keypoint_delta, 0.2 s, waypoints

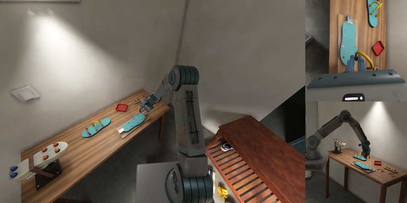R -102 667 572, -57 82 6, -65 -50 57, 11. Base. Camera 825, 0 70 72, 100 0 0

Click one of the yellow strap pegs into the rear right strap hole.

R484508495474477464493494460
